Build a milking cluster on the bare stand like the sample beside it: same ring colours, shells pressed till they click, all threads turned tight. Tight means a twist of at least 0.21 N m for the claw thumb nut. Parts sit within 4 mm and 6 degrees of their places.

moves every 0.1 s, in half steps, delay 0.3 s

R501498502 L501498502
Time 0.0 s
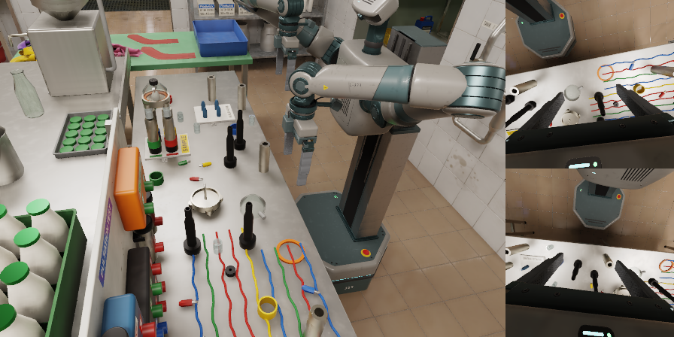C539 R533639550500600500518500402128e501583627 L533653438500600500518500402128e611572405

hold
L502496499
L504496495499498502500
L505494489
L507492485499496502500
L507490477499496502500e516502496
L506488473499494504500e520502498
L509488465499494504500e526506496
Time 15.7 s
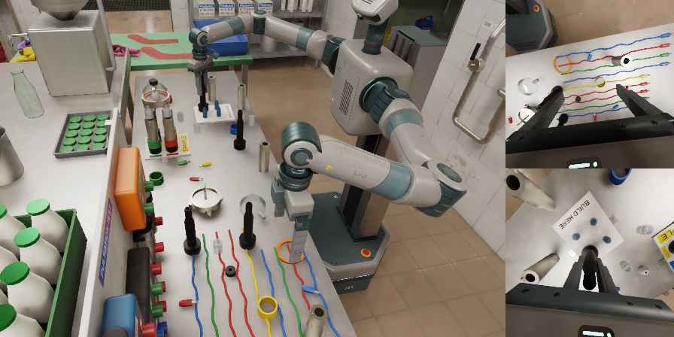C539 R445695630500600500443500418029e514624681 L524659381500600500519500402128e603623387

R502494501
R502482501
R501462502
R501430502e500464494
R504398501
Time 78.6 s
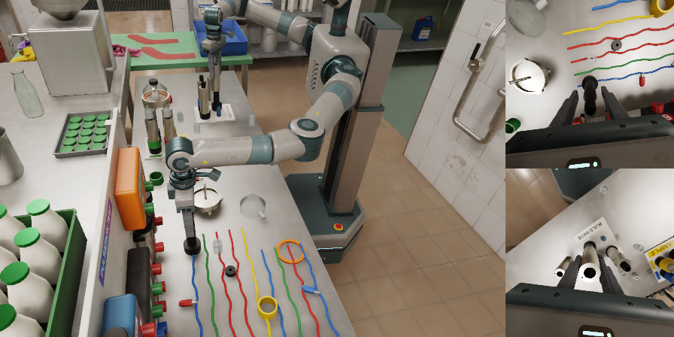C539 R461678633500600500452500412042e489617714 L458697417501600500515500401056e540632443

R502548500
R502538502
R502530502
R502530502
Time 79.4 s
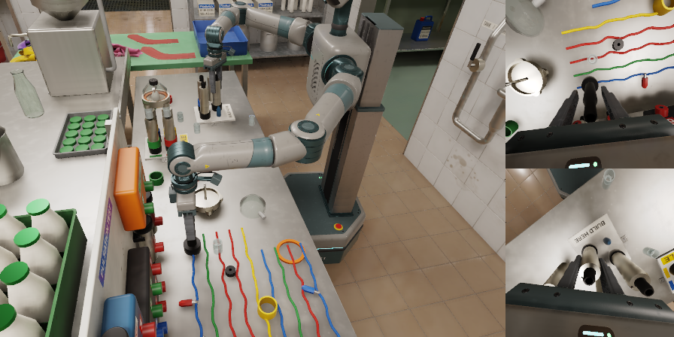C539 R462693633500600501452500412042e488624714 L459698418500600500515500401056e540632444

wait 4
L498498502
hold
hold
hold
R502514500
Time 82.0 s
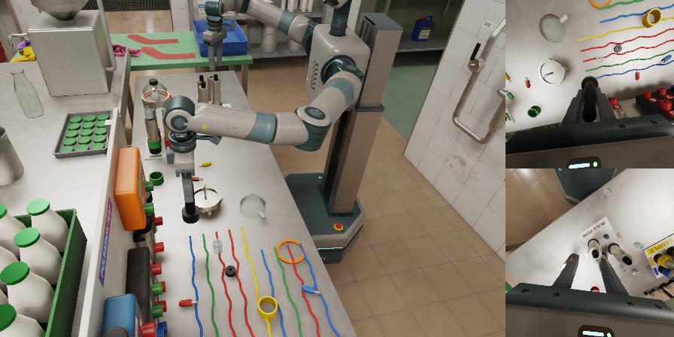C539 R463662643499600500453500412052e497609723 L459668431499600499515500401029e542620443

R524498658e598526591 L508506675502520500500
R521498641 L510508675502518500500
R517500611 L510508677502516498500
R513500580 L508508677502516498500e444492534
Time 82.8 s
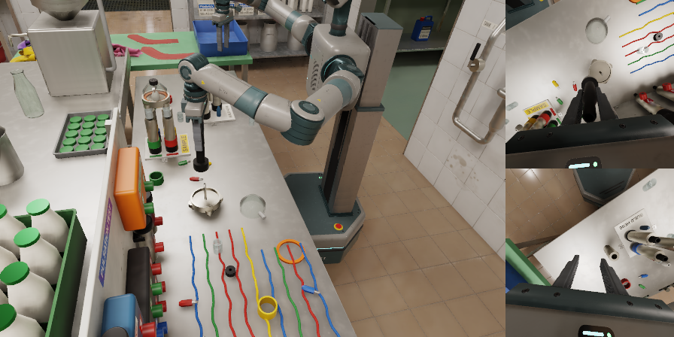C539 R468660687500600500453500412052e523616748 L461666489500600499492499400029e533618448

L508508675502518500500e414490573
L510508675502516500500e413490581
L510506673502516500500e410486592
L510506673502516500500e411490601
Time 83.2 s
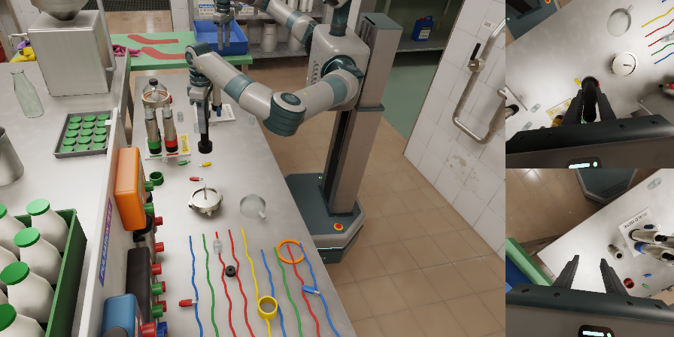C539 R468660688500600500453500412052e524616749 L462667517500600499483499401029e520617458

L509506673502516500500e413490607
L509506671502516500500e416492616
L509504671502516500500e421492623
L509504671502516500500e425494632
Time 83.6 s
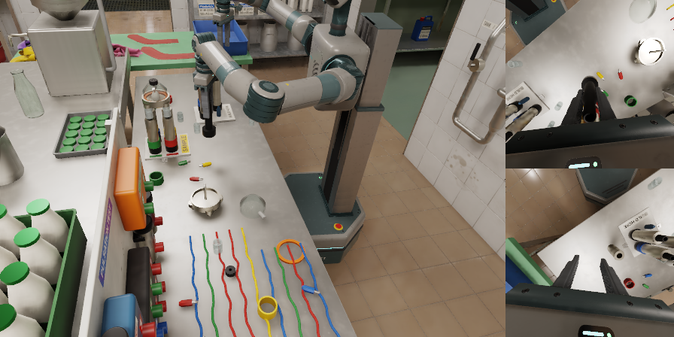C539 R468660689500600500453500412052e524616749 L463668541500600499475499403029e506615473

L509504671502516500500e432492639
L509506671502516500500
L510506667502516500500
L509504659502516500500
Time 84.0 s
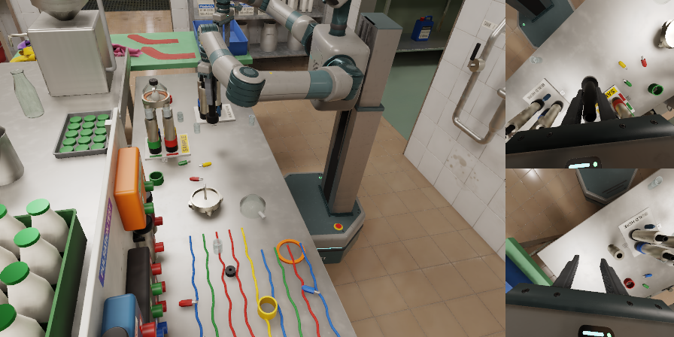C539 R468660689500600500453500412052e524616749 L464669572500600499466499406029e494613494

L510504647502516500500
L508504632502514500500
L506510611502512502500
L506518591502508502500
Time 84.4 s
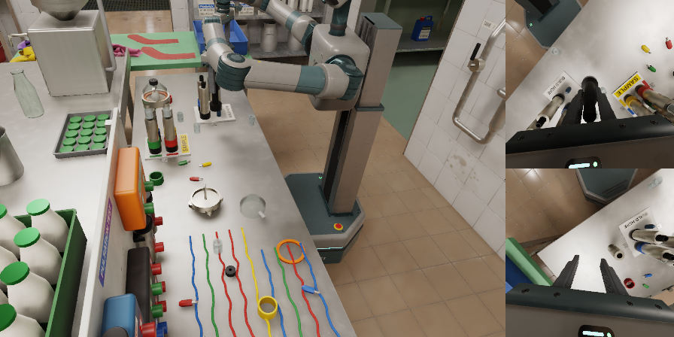C539 R468660689500600500453500412052e524616749 L464670595500600500459500409029e486613517

L504532564e491516564
L504540542e494520542
L502538521500502500500
L503530507
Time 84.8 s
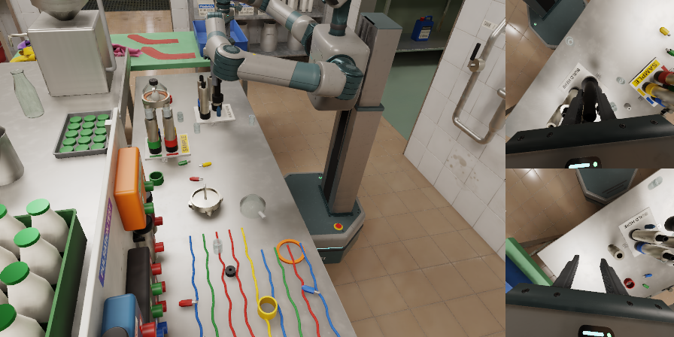C539 R468660689500600500453500412052e524616748 L465673615500600500453500412029e484614532

hold
hold
hold
R502498498
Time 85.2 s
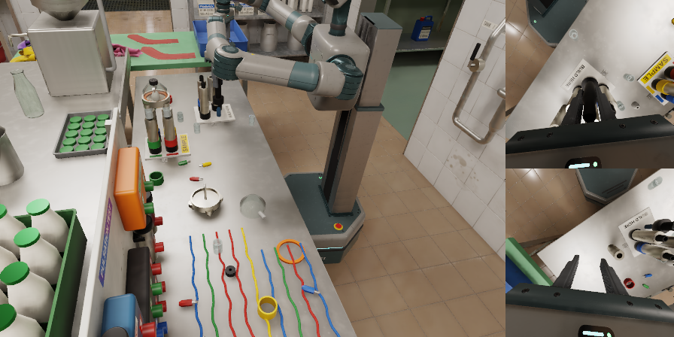C539 R468660689500600500453500412052e524616748 L465679617500600500452500412029e483617534

L502498498
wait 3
R503496495 L505498497
L505500495
hold
hold
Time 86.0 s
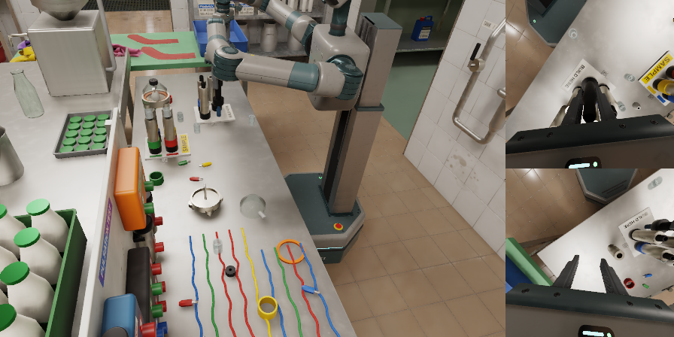C539 R468660689500600500453500412052e524616748 L465679617500600500452500412029e483617534

hold
hold
L500506498
L500516498
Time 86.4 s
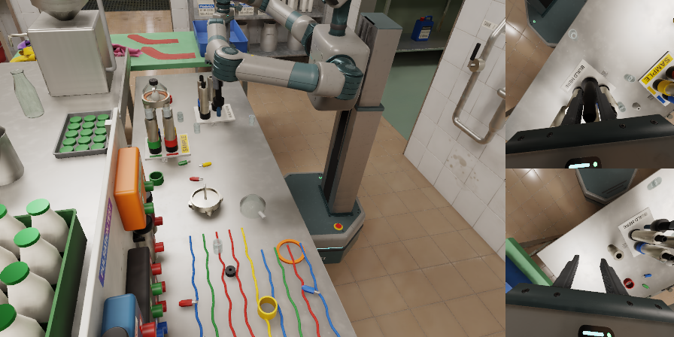C539 R468660688500600500453500412052e523616748 L466680617500600500452500412029e483617534

L500530498
L500540498
L502548498
L502554498
L502554498
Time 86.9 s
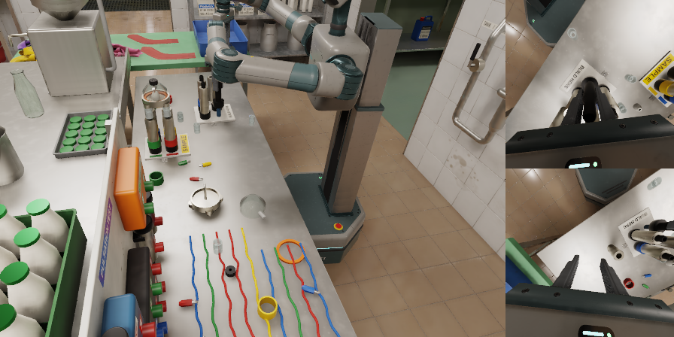C539 R468660688500600500453500412052e523616748 L465684617500600500452500412029e483620534

L502550498
L502538498
L502526498
L502514498
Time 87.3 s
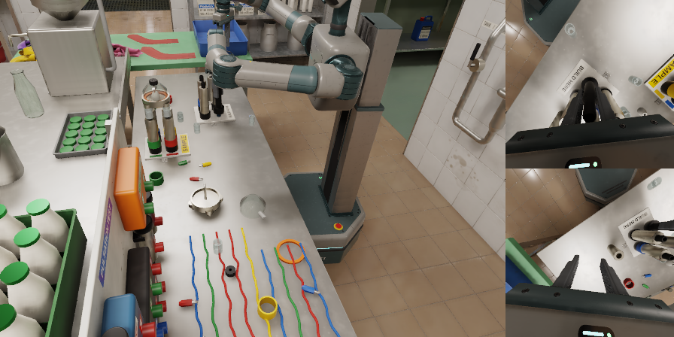C539 R468660688500600500453500412052e523616748 L465692617500600500452500412029e482625534

hold
hold
L502500498500500500512
L502496498
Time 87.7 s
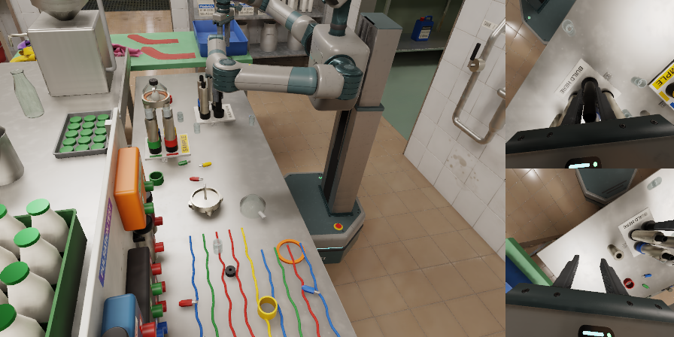C539 R468660688500600500453500412052e523616748 L465696617500600500452500412029e482627534

L502482498
R501498496500502500516 L502462498
R498504489500506500500 L502426498e504454501
R492516480500514500500 L502392498e506436501
R481532464500526500500 L501360496e511412504
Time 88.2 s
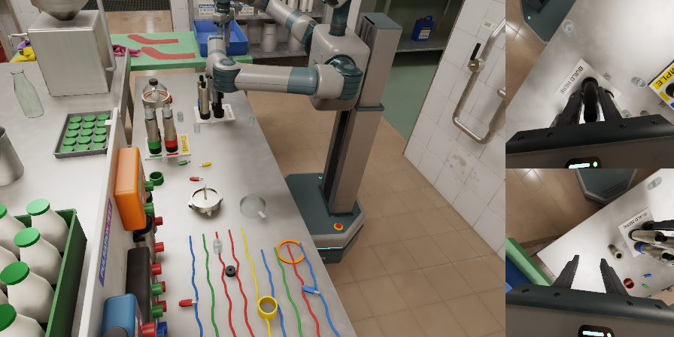C539 R468660688500600500453500412053e523616748 L465695617500600500452500412041e482626534

R470548447500540500500 L500342488
R459564431500552500500 L498348459
R452574421500560500500 L495372422
R453576419500560500500e434512450 L491428380
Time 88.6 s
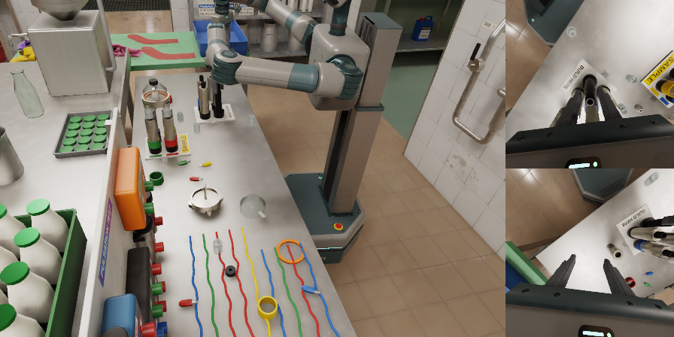C539 R466664684500600500443500418068e519617746 L465675617500600500452500412041e483614534

R458572424500556502500 L488486353500500500535
R464558436500548502500 L485532338
R472548447500538502500 L484556334
R479534461500528502500 L481566337e536552358
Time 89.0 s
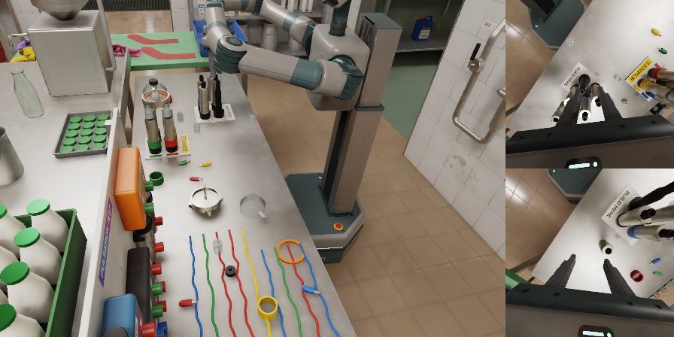C539 R458676672501600500420501441068e509618738 L463660601500600500452500412052e487607521

R487524473500520502500 L475568338
R493512484 L464570342
L453570344
L445570346
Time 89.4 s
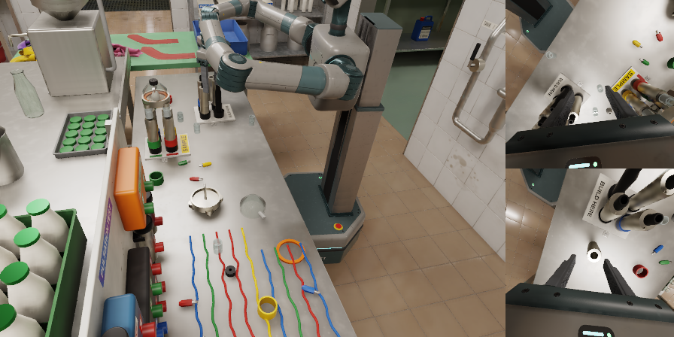C539 R454683665500600500410500455068e504620733 L460668579500600500452500412076e492614497

L436570349
L430570351e537544436
L425570355e530540451
L418570359e526536462
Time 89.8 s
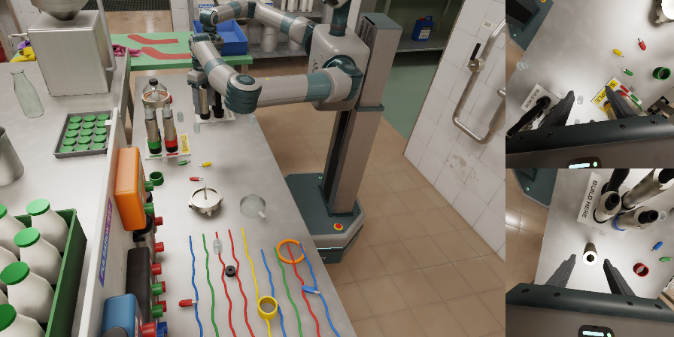C539 R453684664500600500409500459068e503621733 L451681551500600500452500412076e499623481

L415570361e514536478
L411568364e504536493
L408566368e495534507
L408562376
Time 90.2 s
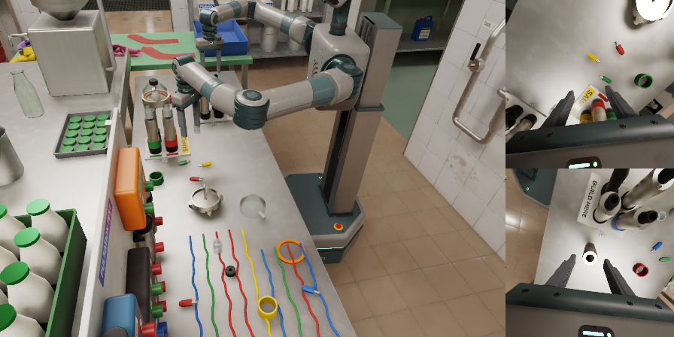C539 R453684664500600500409500459068e503620733 L440691531501600500452500412076e504629474

L416558390
L427548408
L438540424
L454528446
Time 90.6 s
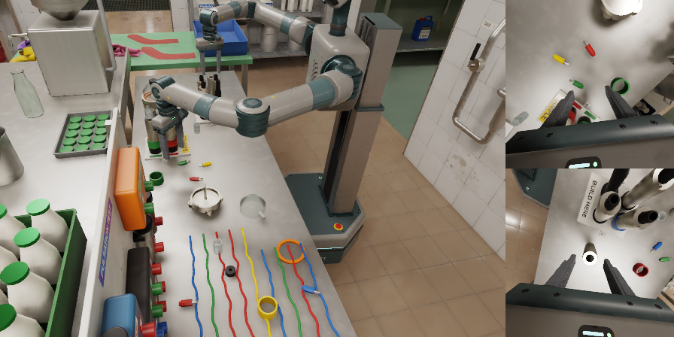C539 R453684664500600500409500458068e503621733 L426702510501600500452501412076e503634475

L469518463
L481508482
L491502492
hold
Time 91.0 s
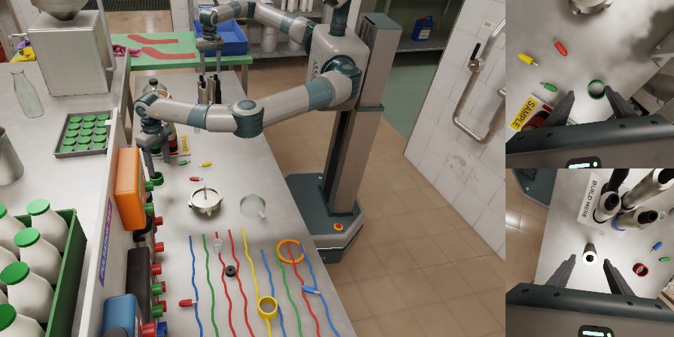C539 R453684664500600500409500458068e503621733 L416709497501600500452500412076e499638480

hold
hold
hold
hold
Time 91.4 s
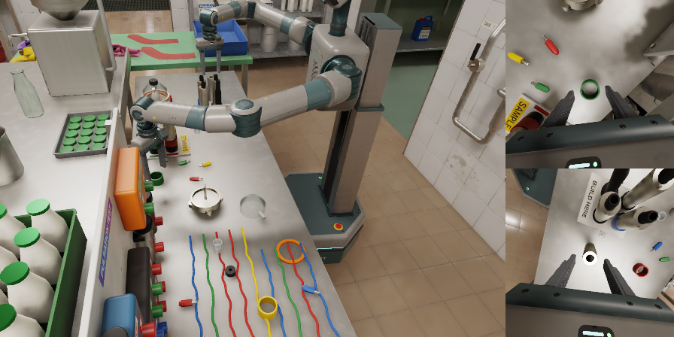C539 R453684664500600500409500458068e503621733 L414710496500600500452500412076e499638481

hold
R502498500 L502496502
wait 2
R502510500
R502524500
R502546500
R502562500
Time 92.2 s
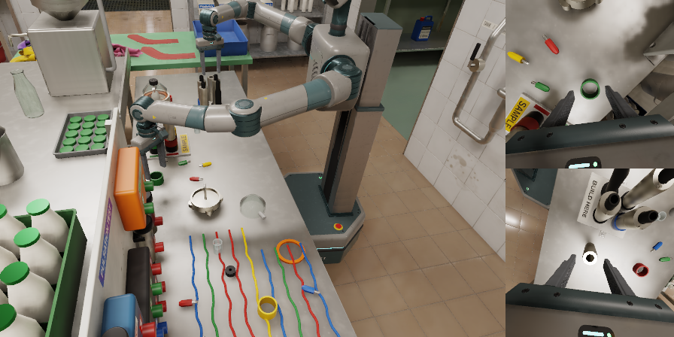C539 R453684664500600500409500458068e503621733 L414710497500600500452500412076e498638482

R502570500
R502566500
R502558500
R502548500
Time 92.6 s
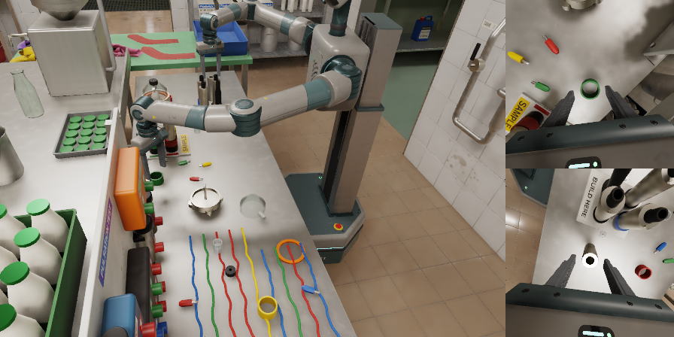C539 R453691664500600500409500458068e503625733 L414710497500600500452500412076e498638482

R502536500
R502524500
R500512500
R500504498500500500462
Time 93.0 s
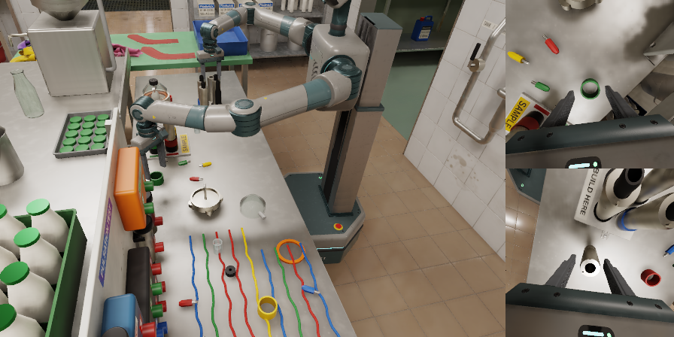C539 R453701664500600500409500458068e503629733 L414710497500600500452500412076e498638482

hold
hold
hold
R502496500
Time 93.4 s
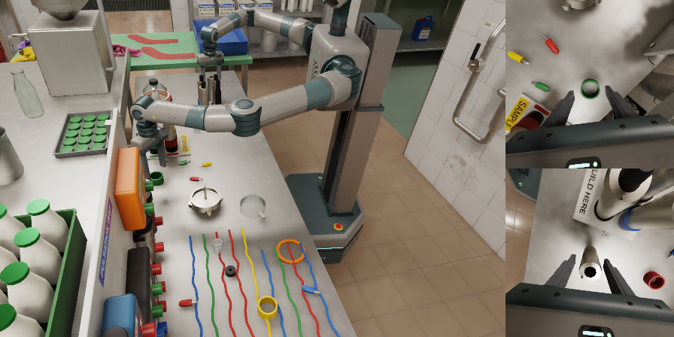C539 R453703664500600500409500458042e502630733 L414710497500600500452500412076e498638482

R502484500e498488498
R502464500
R502432500
R502400498
R503370495
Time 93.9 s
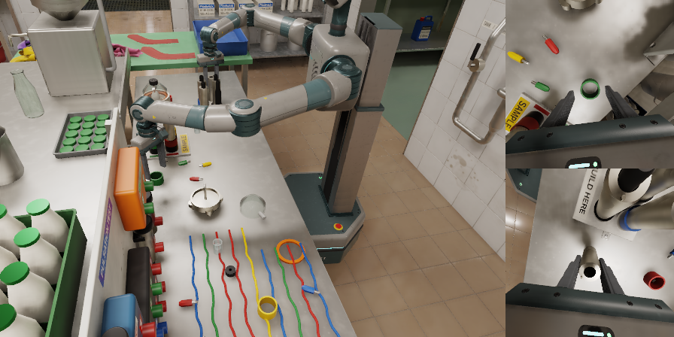C539 R453703664500600500409500458042e503629733 L414710497500600500452500412076e498638482

R504348489
R509340473e487424473
R515340456500498500500e479422461
R521350433500482500500e470420445
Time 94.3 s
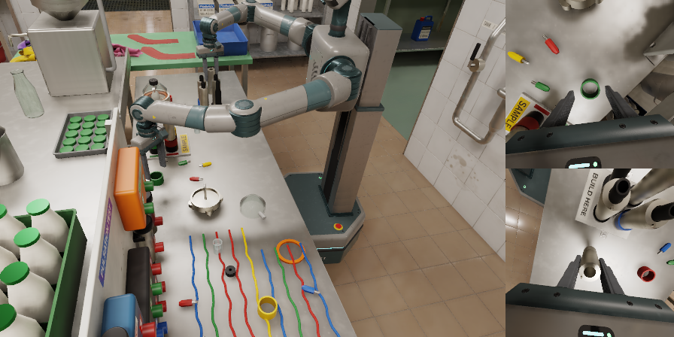C539 R453687664500600500409500459042e503621732 L414709497500600500452500412076e499638481

R526362411500462500500e463424431
R530382390500442500500
R536400372500432500500
R539418367500430500500e457430400
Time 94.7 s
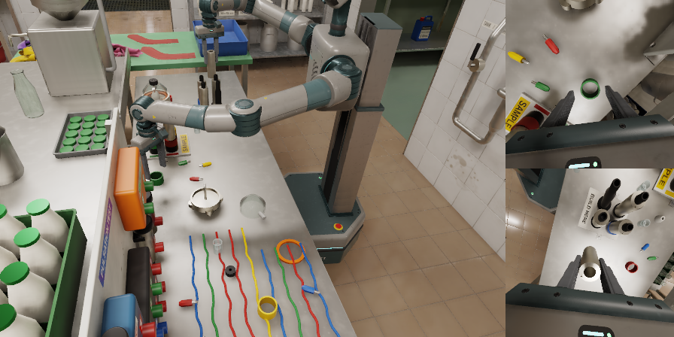C539 R455660655500600500412500452042e499609726 L414710497500600500452500412076e498638482

R538434369500434500500e463432399
R532450388500438500500e468448412
R528470410500444500500e470476427
R521496427498460500500e473494442
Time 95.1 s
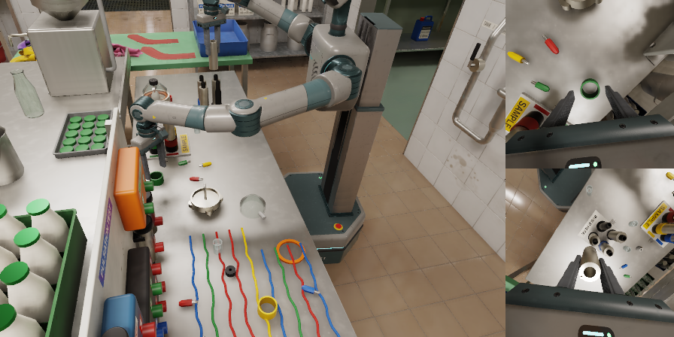C539 R460647637500600500433500426042e493597711 L414710496500600500452500412076e498638482

R518520438
R515536454
R512542472
R507538487
